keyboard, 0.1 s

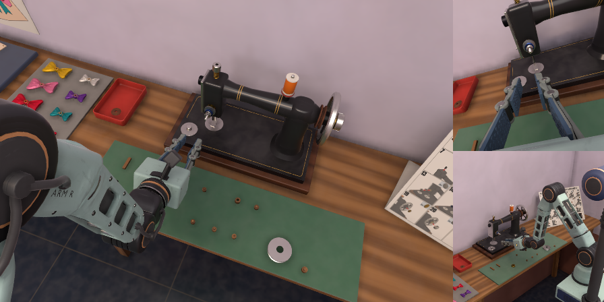R -53 629 422, 27 40 88, 95 2 -31, 28. Base. Camera 750, 5 84 54, 100 -6 0

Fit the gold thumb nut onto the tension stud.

> a4 f4 s6 k4 j1 z4
